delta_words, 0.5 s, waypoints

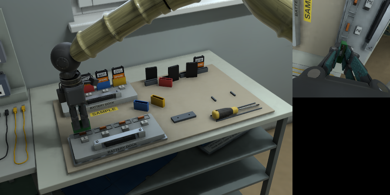R -248 577 777, 0 100 0, 35 0 -94, 15. Base. Camera 667, -3 54 84, 100 5 0

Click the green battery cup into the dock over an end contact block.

R right 1 down 20 away 1 tipaway 0 close 15 B500500500
